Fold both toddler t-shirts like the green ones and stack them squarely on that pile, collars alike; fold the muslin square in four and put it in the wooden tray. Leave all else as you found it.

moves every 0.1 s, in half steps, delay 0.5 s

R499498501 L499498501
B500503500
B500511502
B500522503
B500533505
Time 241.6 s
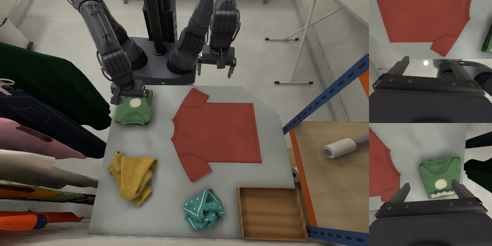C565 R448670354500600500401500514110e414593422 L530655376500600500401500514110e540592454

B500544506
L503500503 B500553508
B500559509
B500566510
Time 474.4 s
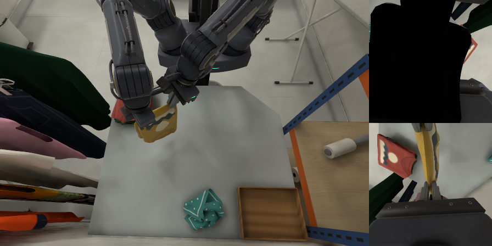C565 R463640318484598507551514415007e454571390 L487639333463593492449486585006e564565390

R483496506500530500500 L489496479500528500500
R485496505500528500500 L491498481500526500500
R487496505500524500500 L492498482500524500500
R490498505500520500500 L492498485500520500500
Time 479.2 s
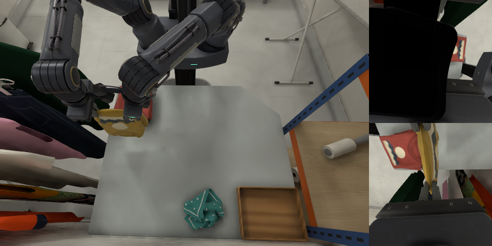C565 R425639326489598515498515401007e425573395 L454638326464592513502486599006e525587379

R502528504500502500500 L503528503
R502520504 L502522504500502500500
R503514506499502501500 L502514504
R502508507 L503508508
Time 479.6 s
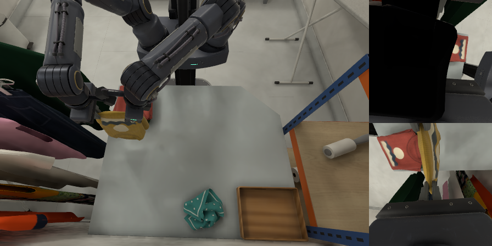C565 R425644326490598515497515401007e424574395 L454644326464592514503486599006e526588378

R502500515497502500500 L503502517497500500500
R501498525494502500500 L502498524494500500500
R503498535492500500500 L503498535492500500500
R503498541490500499500 L503498541489502500500
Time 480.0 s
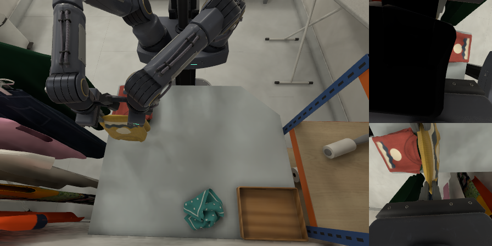C565 R425650326490598515496515401007e424575394 L454649326465592514504486599006e526589377

R503498544490500499500 L503500544489502500500
R500500544489500500500 L503500544489500500500
R501500540490500502500 L503500541490500499500
R501500537492502500500 L501500540492500500500
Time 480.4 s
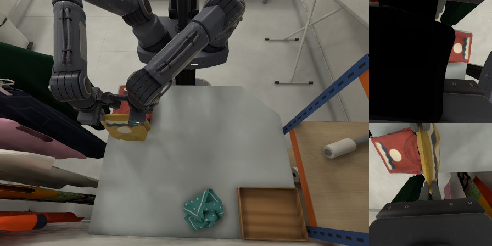C565 R425651329490599513495513401007e423572397 L454650329465593513504488599006e528586379

R501500537490502499500 L501502537492502500500
R501502537489502500500 L503502535489502500500
R503504538489500500500 L501502537487500499500
R504504537489500500500 L503504538489500500500
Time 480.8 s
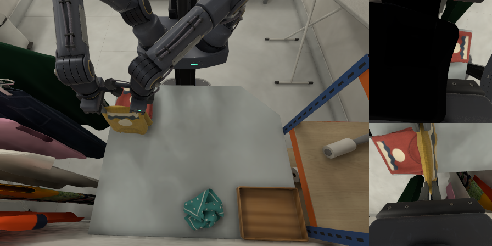C565 R425652338490599505496504400007e420564409 L454651338464593504504497600006e533575386

R503504535489500500500 L503504535489500500500
R501504534489500500500 L504506534489500500500
R501506534487500499500 L503506535487500499500
R501508534487500499500 L503508535487500499500
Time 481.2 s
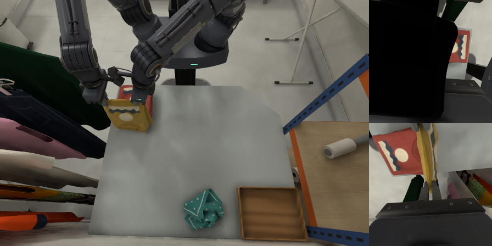C565 R425652346489599498495497400007e419560418 L454651345464593498505504600006e535570391

R500510535489502500500 L501510534489502500500
R501512534489502500500 L501514534489502500500
R503514532489500500500 L503514532489500500500
R501516534489500500500 L501514534489500500500
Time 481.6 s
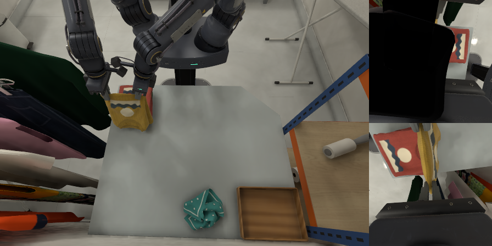C565 R425653352489599491495490401007e419558425 L454653352464593491504511599006e536566396

R501516531489502500500 L501516531489500500500
R503516530489500500500 L503516530490500499500
R502512524492500500500 L504512523492500500500
R501508517494500500500 L502508515494500500500
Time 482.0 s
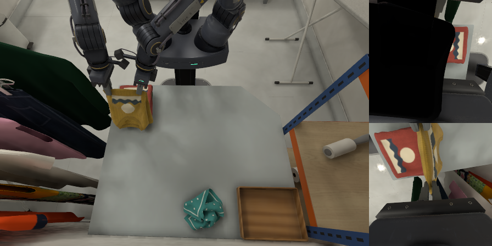C565 R425656359490598481495481402007e418555435 L454656359464592483505520598006e534561403

R502504507 L502504507497500500500
hold
R503498503 L503498503
hold
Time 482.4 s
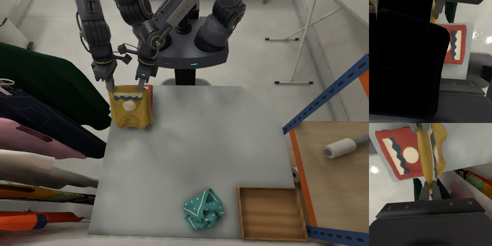C565 R426660365489596475495474404007e419554439 L454659365464590477505527596006e532559407

hold
hold
hold
hold
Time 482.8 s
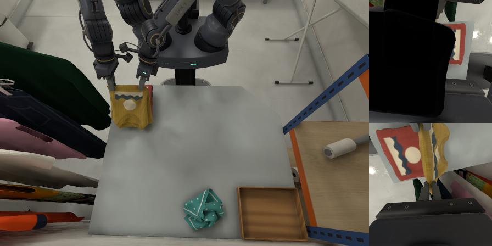C565 R425661366489596473495472404007e419554441 L454660366464590474505529595006e530559409

R501498501
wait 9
R501498501
hold
hold
hold
hold
hold
hold
hold
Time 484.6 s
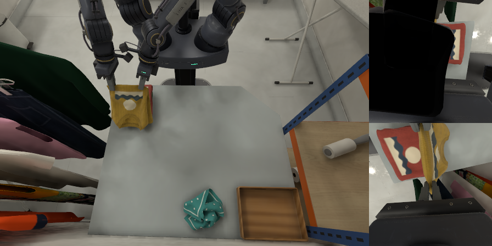C565 R426661367489596473495472404007e419554441 L454660367464590474505529595006e530559409

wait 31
R502502507497500500500 L502504507
R502508513 L502508513497500500500
R499516521497500500500 L501516520
R498520526496500502500 L501520525496500499500
R500524527494500500500 L501524528496500499500
R501524528 L501524528494500500500
R501524528497502500500 L501524525
R501524525496502502500 L501526525497500500500
R502524524 L501524525497500500500
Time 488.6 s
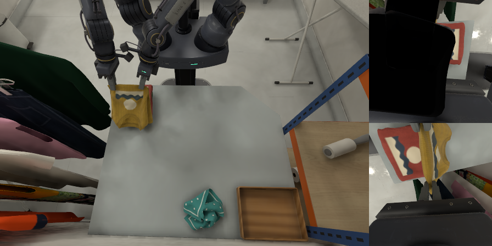C565 R425664369489595471495470405007e419554442 L454663369464589473505530595006e527558412

R501524523497500500500 L502524524497500500500
R499524524497500500500 L501524523497500500500
R499524521497500500500 L502524521497500500500
R501524523497500500500 L502526521497500500500
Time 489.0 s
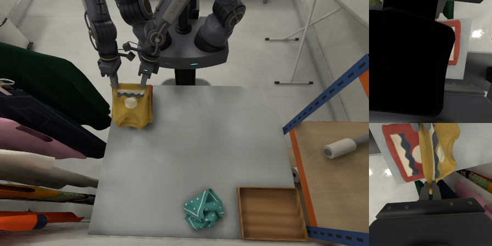C565 R425669375489594468494468406007e419554442 L454668374464589471505533594006e521558417

R501524520496500502500 L502524521496500502500
R501524520 L501524520
R501524520497500500500 L502524518497500500500
R502518513 L502520513
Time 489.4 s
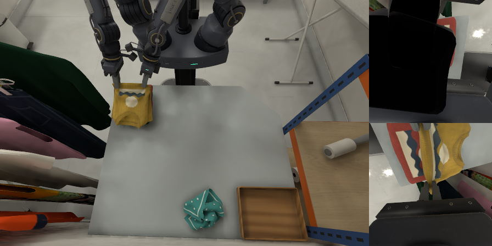C565 R425674378489594467494466406007e418554440 L454673378464588469505535594006e516559421

R503512508 L502512510
R503504506 L502504507
R502500504
hold
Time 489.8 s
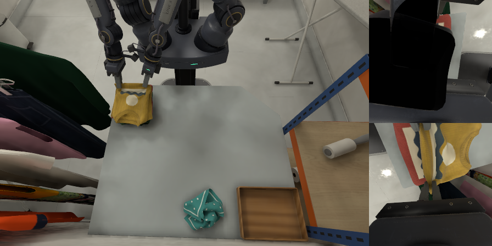C565 R425679383489593465495464407007e418555436 L454678382463587467505537593006e509561427

hold
hold
hold
hold
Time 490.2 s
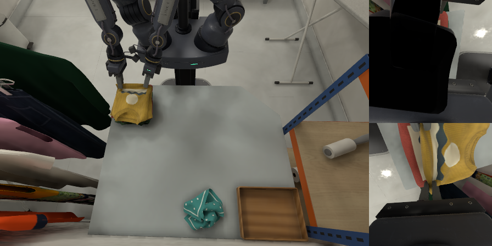C565 R425682384489593464494464407007e417556433 L454681384464587467505537593006e505562430

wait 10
L502500504
R502496504500498500500 L503498506500498500500
R502496504503498500500 L503498508503498500500
R502496507506496500500 L502496510506496500500
R500496506506498500500 L500496508506496500500
R500494506504498501510 L502496507506498500510
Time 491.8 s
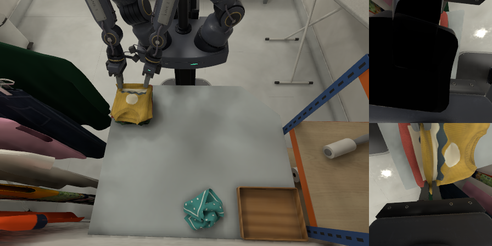C565 R425682384489593464495464407007e417556433 L453681384464587467505537593006e505563430

R502496504504498501500 L502496507506500500504
R504496504506498500500 L503496506504500501513
R503496506506500500500 L502496504504500501500
R502496504504500501508 L502498504504500501510
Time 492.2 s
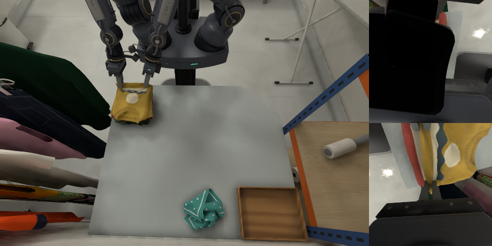C565 R425682385490594467497466406007e418556434 L454681386465588469503535594006e505562429

R502498504504500501500 L502496504506500500500
R502498504506500500504 L503498506506500500520
R502498507507500501500 L502498507507498501500
R502498510508500500500 L503500511508498500500
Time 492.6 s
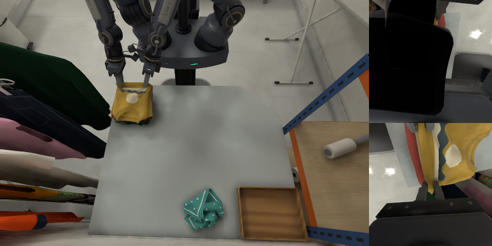C565 R425682386490595471497470405017e419555435 L453681387465589472503531595012e509561425

R502498515510500501500 L502500515511500500500
R502498518513500501500 L502500518513500501500
R502500521513500501500 L502500518513500501500
R501500523514500499500 L502498521513500501500
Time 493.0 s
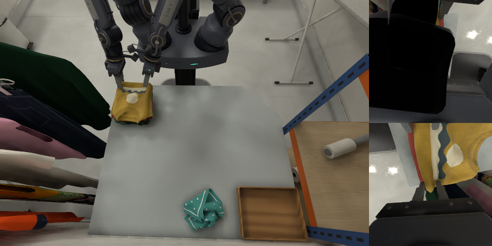C565 R425681386490596474497473404030e419555435 L453680387465590475503528596030e511561422

R502500524514498499500 L502498524516500501500
R504498523514498499500 L502498524516498501500
R504500523516500501500 L501500523516498501500
R502498521516500501500 L501500523513500501500
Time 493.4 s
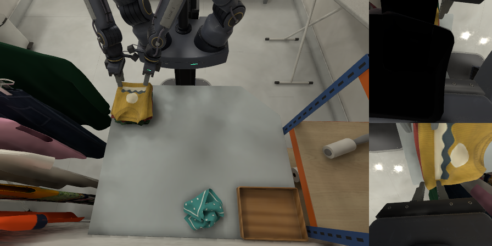C565 R425681390490598483498482402030e418555435 L454681390465592483502519598030e515562415

R501498520513500501500 L502498518513500501500
R501494517511500500500 L503494517511500500500
R503484514510500501500 L502482513511500500500
R503474511510498501500 L502474513510500501500
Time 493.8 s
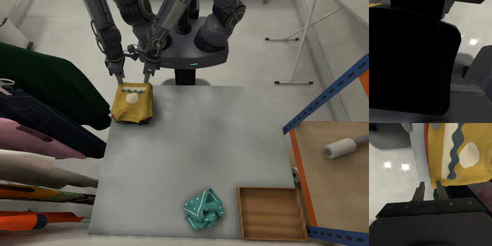C565 R425681394490599492498491400030e418555435 L454680394465593492501509600030e519562410

R502472510508498500500 L502472510507500501500
R502478507506500500500 L502478507506500500500
R502486504 L502486504
hold
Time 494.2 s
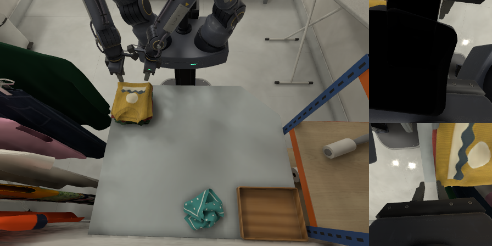C565 R425681397490599501498501400030e417555435 L454680398465594500501501600030e522564405

hold
hold
hold
hold
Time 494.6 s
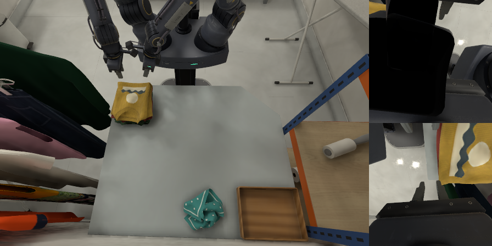C565 R425676399490599506499506400030e418555439 L454675399465593505501496600030e528563403

R500500503 L500500503
hold
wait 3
B501507500
B502518500
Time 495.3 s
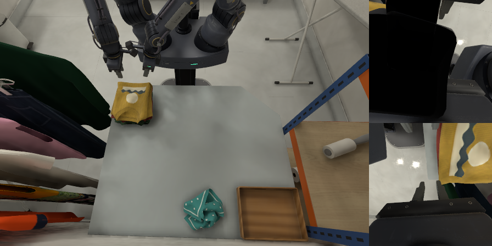C565 R425676399490599506499506400030e418554440 L454675399465593505501495600030e528563402

B504532500
B506544500
B508553499
B508561499
B508564500
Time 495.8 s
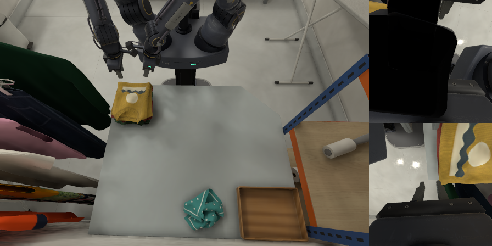C565 R427676398490599506499506400030e421554439 L456675399465594505501495600030e531563402

B509567500
B509564500
B508560500
B507550500
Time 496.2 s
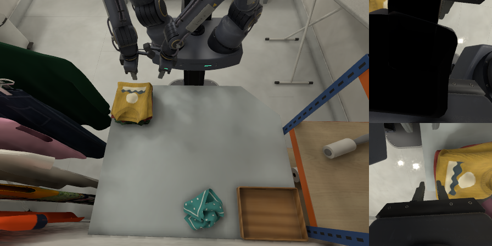C565 R445676395490599506499506400030e435554436 L474675396465593505501495600030e546563399

B506541499
B504530500
B502516500
hold
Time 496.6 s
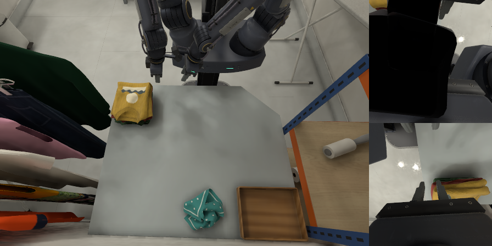C565 R472676390489599506499506400030e462554432 L501675391465593505501495600030e572563394

hold
hold
hold
hold
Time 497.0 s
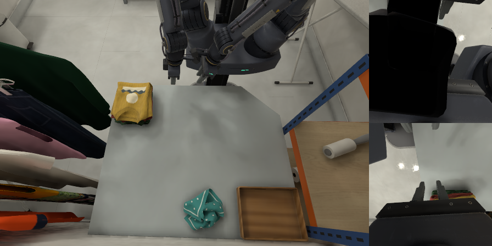C565 R488676387489599506499506400030e479554429 L516675388464593505501495600030e589563391

R505494494497504500500 L507496498499498501500
R508488486494508497500 L513494495499496504503
R510482474490514496500 L519492491497496506500
R513476466486518495503 L524492486497494506504
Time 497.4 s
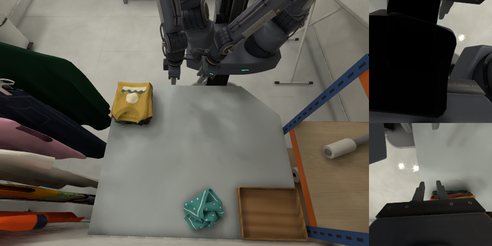C565 R487676388490599506499506400030e480554428 L516675388465593505501495600030e590563391

R517470453483522492500 L529488483497492509500
R519468447481526491504 L535486480496490510503
R522470438477530490500 L537484477495488512500
R523472434476530491500 L539484476495488512500
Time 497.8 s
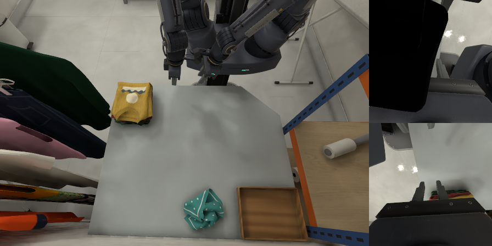C565 R488675385491600504495503400030e481554429 L517674387463593504500496600030e592563391

R522478433477530490500 L539484476495490512500
R521482430477530490500 L540486474496490510504
R521490430478530488503 L539486476496488510500
R521494427481528485500 L540484477496488513500
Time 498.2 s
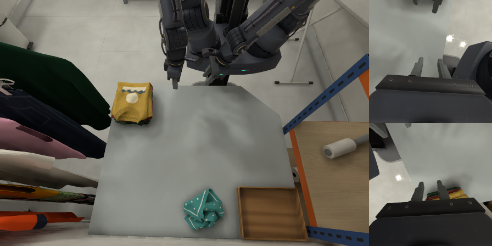C565 R491669375496600493478492403034e481554432 L523672383457590499494498600037e598561392

R523498426484528485500 L540484477496488513500
R523500423484528485500 L540484474495488512504
R523500423482528484500 L539484476495488512500
R520500423484526482500 L537484477495490512500
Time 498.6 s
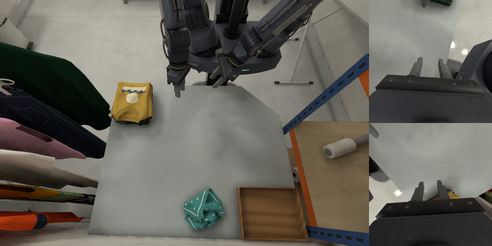C565 R496665358500597475453478414036e481554428 L532669377450586492485500599041e610558394

R520500423485526484500 L537484477496490510500
R521502421485526484500 L539486476496488510505
R521504419484526485500 L539484476496488513500
R521506416482526484500 L540486477496488513500
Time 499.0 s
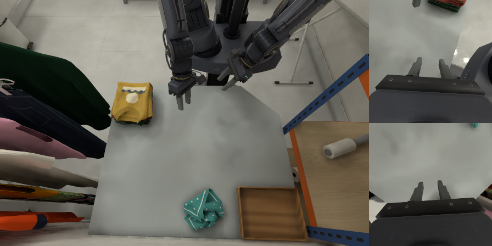C565 R500665342505593463435475429037e482556418 L540666371443581484476502597045e621558396

R521506416482526484500 L539484476495488512500
R519508414485528484503 L537486477495488512504
R519510414485528484500 L536484476495488512500
R521514413485526484500 L537484475495490512500
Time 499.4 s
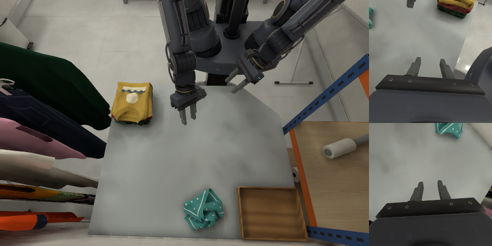C565 R504666327508589454421477443037e484558410 L547663367439576478469502595050e629559397

R519516412482526484500 L539484476495490512500
R519520409482526484500 L539486476496488513504
R519522409484526485500 L537486477498488511500
R517522414487526485500 L533486479496490510500
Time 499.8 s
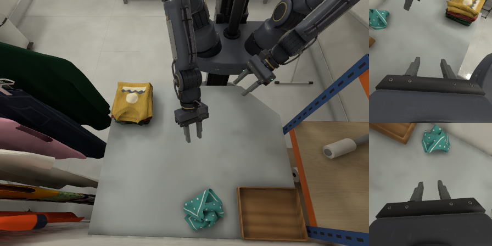C565 R508668307507581442408483464037e494563394 L556660361435569469460502591054e644562401

R516520424487522488500 L529488481496492510500
R512520437488518489500 L524490486497492509500
R510516452491514492500 L519492488497494506500
R504512469494510495500 L512492492497496503503
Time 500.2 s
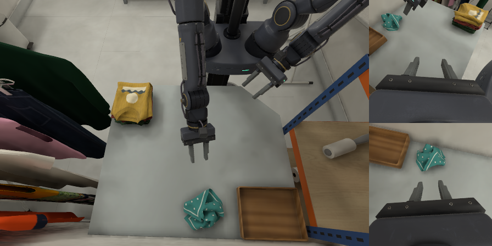C565 R512672290505574433402490481040e503569384 L563657356432563463453501588058e653566403

R501506484
hold
R499498501499500499500
hold
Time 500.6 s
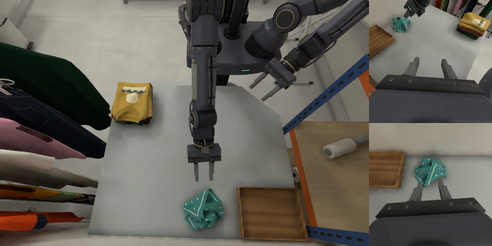C565 R516677274501568427400498497040e516581372 L569655352431558457448500585058e663571407

hold
hold
hold
hold
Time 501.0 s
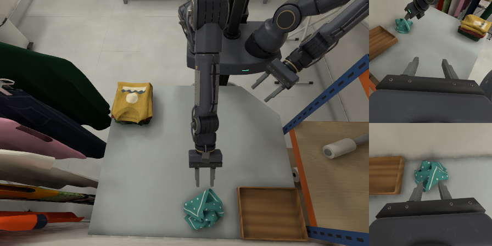C565 R516678271500567426400499500040e517583371 L570654351431557456447500585061e664572408

R496496502 L497498503
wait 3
R495498490501500499500
R492500476501502496496
R487504461503502494500
R484506450503502491494
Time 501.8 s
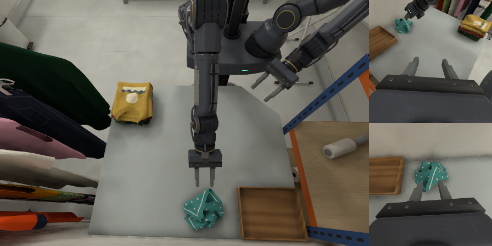C565 R516678271500567426400500500040e517583371 L570654351431557456447500585061e664572408

R481506450504502490500
R483508454504502490497
R486510457502502489500
R487514461502502489497
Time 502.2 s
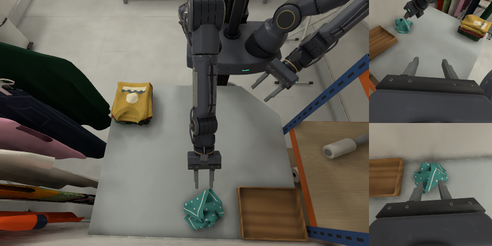C565 R515678269501567426400501500040e514584370 L570654351431557456447500585061e664572408

R489516468504504490500
R492516473504504490500
R496518477503502491500
R497524483
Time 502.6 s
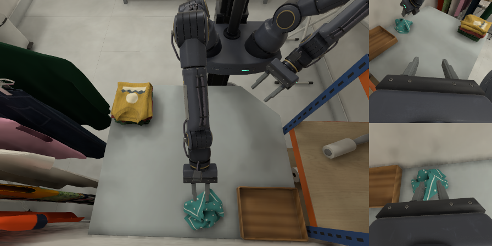C565 R512679258504569428400507502031e504593365 L570654351431557456447500585061e664572408

R498532487500500497500
R498534490
R497530494
R499524499
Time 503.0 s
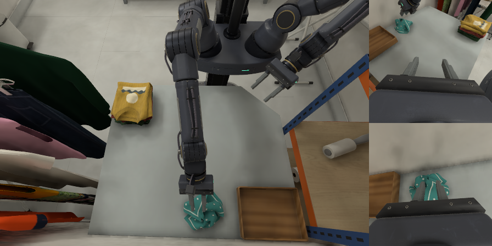C565 R509683250508571430401515505028e498606360 L570654351431557456447500585061e664571408

hold
R500502503
R500498503
R500498503500500500492
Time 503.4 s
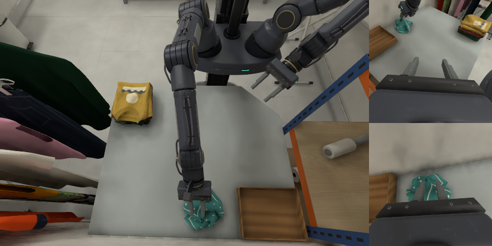C565 R509689247509571430402517505028e498612358 L570654351431557456447500585061e664571408

hold
hold
hold
hold
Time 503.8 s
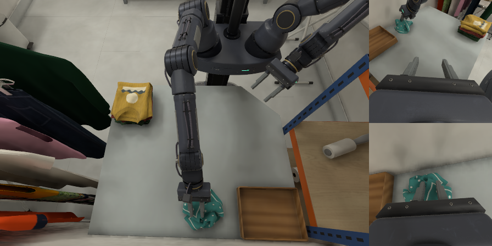C565 R509693247509571430402517505028e498615358 L570654351431557456447500585061e664571408

hold
R500498503500500500492
hold
hold
hold
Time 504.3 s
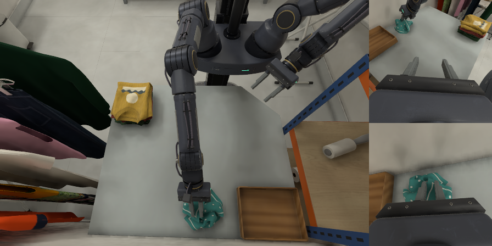C565 R509693247509571430402517505020e498615358 L570654351431557456447500585061e664572408

R499498501500500500494
R499498501500500500494
R499500501500500500495
hold
R500498503
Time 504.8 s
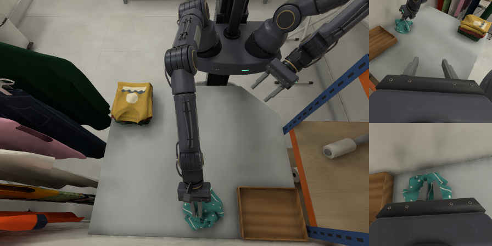C565 R509693247509571430402517505012e498615358 L570654351431557456447500585061e664572408

hold
hold
hold
hold
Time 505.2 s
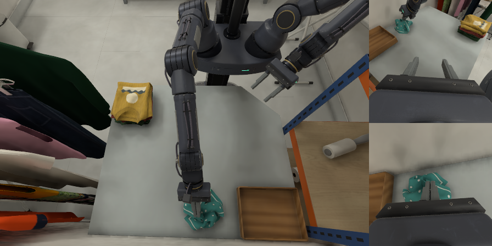C565 R509693247509571430402517505001e498615358 L570654351431557456447500585061e664572408

hold
R500490506
R500480508
R502470513
R502464515
R502462515
R502462515
